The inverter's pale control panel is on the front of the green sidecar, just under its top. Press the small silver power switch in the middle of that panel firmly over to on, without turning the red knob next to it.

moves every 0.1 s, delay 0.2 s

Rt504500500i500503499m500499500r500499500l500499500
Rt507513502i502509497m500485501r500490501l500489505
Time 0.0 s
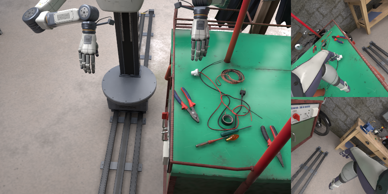C549 R439690471500600500493500400096t515488623i521606624m504606625r487607622l472604602e364665521 L555674475500600500507500600096t515512623i521394624m504394625r487393622l472396602e601657562

Rt505522503i502507497m500482501r499482503l497485507
Rt502539503i502507497m499485502r497482502l496484506
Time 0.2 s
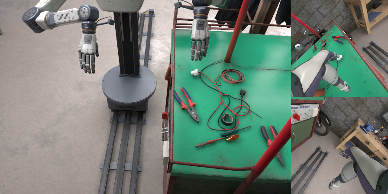C549 R439690471500600500493500400096t517488623i521607624m504606625r487606622l472603603e364665521 L555674475500600500507500600096t515512623i521394624m504394625r487393622l472396602e601657562

Rt501540498i502507496m499483498r497482501l497484504
Rt503542490m500483497r499482499l498484503
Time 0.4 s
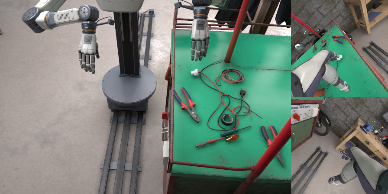C549 R439690471500600500493500400077t521509626i523612622m504590627r486591624l469590609e364665521 L555674475500600500507500600096t515512623i521394624m504394625r487393622l472396602e601657562

Rt504540484i501507496m501483497r501483498l500484502
Rt505536478i500507496m501484495r502483497l502485500
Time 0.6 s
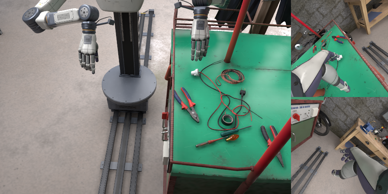C549 R439690471500600500493500400054t521530626i524615620m503583626r485584624l468583610e364665521 L555674475500600500507500600096t515512623i521394624m504394625r487393622l472396602e601657562

Rt504531475m501484494r502484496l505486499
Rt504524475i500507496m501485493r502484495l505486498
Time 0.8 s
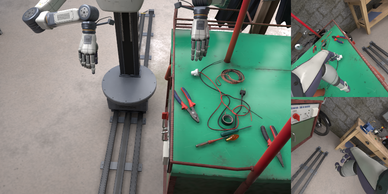C549 R439690471500600500493500400019t524559613i524617619m504570623r486570622l468570612e364665521 L555674475500600500507500600096t515512623i521394624m504394625r487393622l472396602e601657562

Ri501507496m501486492r502485494l505487497
Ri501507496m500487492r502485493l505487496
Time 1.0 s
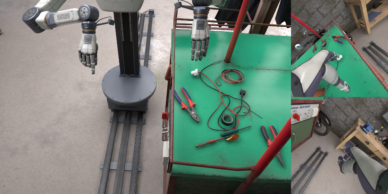C549 R439690471500600500493500400000t527577597i524619618m505560618r487560619l472562611e364665521 L555674475500600500507500600096t515512623i521394624m504394625r487393622l472396602e601657562

Ri501506496m500487491r502486492l505487495
Rt504500499i501506495m500488490r502487491l505488494
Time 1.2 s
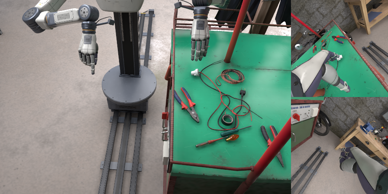C549 R439690471500600500493500400000t529583588i524624615m505551613r488550615l475554608e364665521 L555674475500600500507500600096t515512623i521394624m504394625r487393622l472396602e601657562

R503506497499499499500i501506495m500489489r501488490l504488493 L499491499499500500500
R507515493497496496500t505500500i500506495m500490489r501489489l505489493 L499478498498500500500
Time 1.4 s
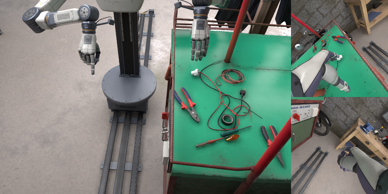C549 R439690471500600500493500400000t529583588i525628612m505543608r490542610l477547605e364665521 L555674475500600500507500600096t515512623i521394624m504394625r487393622l472396602e601657562

R511527488494494493500t505500499m500491488r501490489l507489492 L497463497496500500500
R514536484492492491500t505500499i500506495m501492488r501491488l508491491 L495452496495500501500
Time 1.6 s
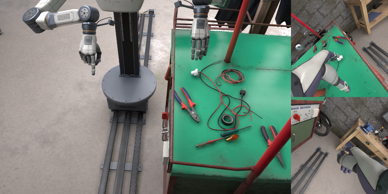C549 R441693470502600498496498400000t533583588i525629612m505537601r490534603l474540602e364666521 L555670474500600499507501600096t515512623i521394624m504394625r487393622l472396602e600657561

R517542481491490490500t505499499i501506495m501493488r501492488l508496494 L493446495494500501500
R519543479490490489500t496499501i501506495m500496490r501494489l506497494 L492447493494500500500
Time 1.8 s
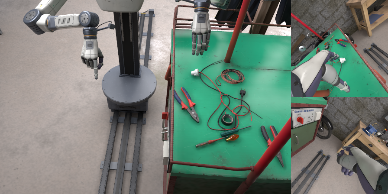C549 R444700467509599493501493400000t536584586i525632609m505532593r491529596l480532596e363671524 L554661474500600495507505600096t515512623i521394624m504394625r487393622l472396602e599656556

R520543478490490489500t492500501i501506494m500499492r501497491l504498495 L491450492494500500500
R520542478490490489500i501505494m500501494r500499493l504499496 L490453492493500501500
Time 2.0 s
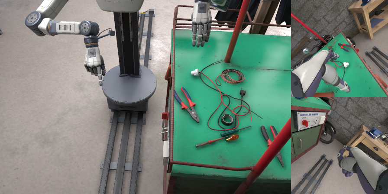C549 R448709462517598488507486401000t538583587i526636605m506528586r492524589l482530593e362676527 L552649472499600490507510599096t515512623i521394624m504394625r487393622l472396602e597656549

R518540480491491490500t494500500i501505494m500501495r500500494l504500496 L490459492494500501500
R518537481491492491500i500505495m500502495r500500494l503500496e515531514 L490464492494500500500e489485477
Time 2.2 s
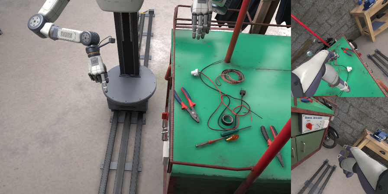C549 R453717457525595483513479403000t531584587i526638604m506528581r492524585l482529590e364681529 L550639470499599486507514599096t515512623i521394624m504394625r487393622l472396602e594654542

R519534481492492491500i500505495m500502495r500500494l503500496e528548524 L489468492494500500500e492482483
R519536480492492491500m500502495r500501494l503500495e535550526 L488470491494500500500e491483483
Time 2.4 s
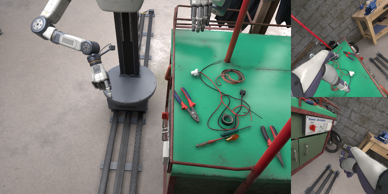C549 R457725453532592479517473405000t529583587i526639602m506529578r492524581l483528588e366686531 L548632468499598482507518598096t515512623i521394624m504394625r487393622l472396602e591651537

R519540479491492491500i500501498m500502495r500501495l503499495e534535516 L486470490494500501500
R519537479491493491500i500498502m500503496r499502495l503500495e530519504 L486474489494500501500
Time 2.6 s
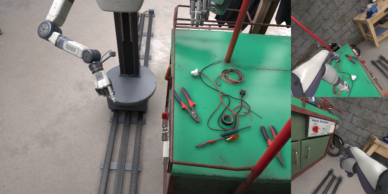C549 R461732449539589477521467408000t528583587i526642599m506531575r492524578l482528585e374697537 L546625466499597478507522597096t515512623i521394624m504394625r487393622l472396602e590647533

R518534481493493492500i500498502m500503496r499502495l502500495e529511498 L486478489495500501500
R515526484494495493500m500503496r499502496l502500495e525505494 L489484492496500500500
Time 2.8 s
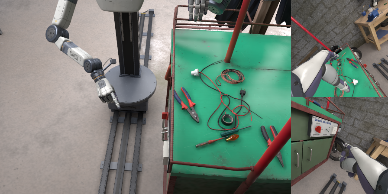C549 R465740445546585474524460412000t528583587i526642599m506532572r492525575l483527582e380700537 L543619464498596474506526596096t515512623i521394624m504394625r487393622l472396602e587645529

R510518488495497495500m500503496r499502496l502500495e518500492 L492489494497500500500
R505509494m500503496r499502496l502500495e510499494 L495495497498500500500
